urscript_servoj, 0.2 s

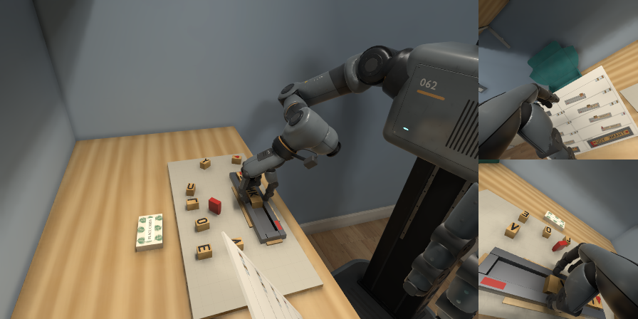R joints 13 59 -41 139 14 -97 89, 454 -217 45, 0 1 -100, 88 -48 0, 22, tips 16 20 124, 26 72 125, 6 45 63, -14 43 56. L joints 60 71 -27 122 71 -97 55, 558 211 340, 0 0 -100, -100 0 0, 96, tips 17 13 122, 29 -106 123, 6 -107 125, -18 -107 121. Torso joints 595. Base. Camera 794 233 509, -45 -72 -53, -86 51 4
servoj([0.2217, 1.0283, -0.7237, 2.4243, 0.2387, -1.6966, 1.5567]) # right
rq_move(197) # right
set_thumb([0.016, 0.020, 0.124]) # right
set_index([0.026, 0.072, 0.125]) # right
set_middle([0.006, 0.045, 0.063]) # right
set_ring([-0.014, 0.043, 0.056]) # right
servoj([1.0506, 1.2429, -0.4757, 2.1223, 1.2353, -1.6848, 0.9658]) # left
rq_move(0) # left
set_thumb([0.017, 0.013, 0.122]) # left
set_index([0.029, -0.106, 0.123]) # left
set_middle([0.006, -0.107, 0.125]) # left
set_ring([-0.018, -0.107, 0.121]) # left
set_torso([0.595])
set_base([0.000, 0.000, 0.0000])

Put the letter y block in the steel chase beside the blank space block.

servoj([0.2355, 1.0157, -0.7165, 2.4231, 0.2421, -1.7457, 1.5776]) # right
rq_move(195) # right
set_thumb([0.016, 0.019, 0.124]) # right
set_index([0.025, 0.072, 0.125]) # right
set_ring([-0.013, 0.043, 0.056]) # right
set_base([0.000, 0.000, 0.0003])
